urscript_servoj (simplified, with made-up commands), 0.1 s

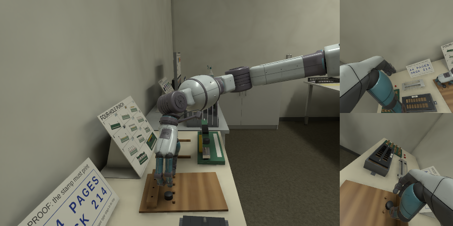R joints 101 38 -82 80 96 -52 -31, 835 -93 88, 1 1 -100, 40 92 1, 42, tips 21 27 153, 34 89 154, 9 89 154. L joints 136 41 -71 100 76 -103 61, 725 149 589, 0 0 -100, -99 -12 0, 119, tips 22 14 152, 30 -130 154, 6 -130 154. Torso joints 449. Camera 868 541 479, -7 -96 -26, -100 8 -4
right: servoj([1.7542, 0.6608, -1.4356, 1.4010, 1.6813, -0.9144, -0.5455])
right: rq_move(165)
right: set_thumb([0.021, 0.027, 0.153])
right: set_index([0.034, 0.089, 0.154])
right: set_middle([0.009, 0.089, 0.154])
left: servoj([2.3780, 0.7090, -1.2425, 1.7370, 1.3302, -1.7972, 1.0590])
left: rq_move(0)
left: set_thumb([0.022, 0.014, 0.152])
left: set_index([0.030, -0.130, 0.154])
left: set_middle([0.006, -0.130, 0.154])
set_torso([0.449])

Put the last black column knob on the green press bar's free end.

right: servoj([1.7563, 0.6370, -1.4506, 1.3597, 1.7184, -0.9143, -0.6136])
left: servoj([2.3819, 0.7079, -1.2405, 1.7361, 1.3320, -1.7997, 1.0593])
set_torso([0.448])
